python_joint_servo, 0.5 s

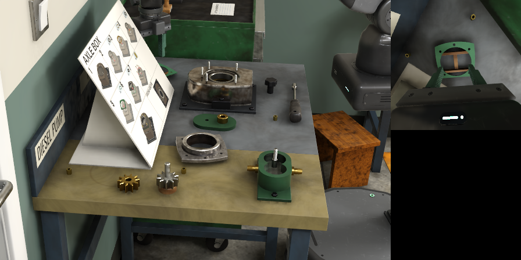R joints -4 63 43 0 74 58, 757 -18 916, -1 0 -100, -81 -59 1, 62. Torso joints 475. Base. Camera 775 1700 1608, -8 -87 -48, -100 8 2
arm.servo_j([-0.068, 1.108, 0.754, -0.001, 1.285, 1.005])
arm.gripper.move(0.062)
torso.move(0.475)
base.move(0.000, 0.000, 0.000)

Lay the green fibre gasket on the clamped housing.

arm.servo_j([-0.070, 1.119, 0.760, -0.001, 1.266, 1.005])
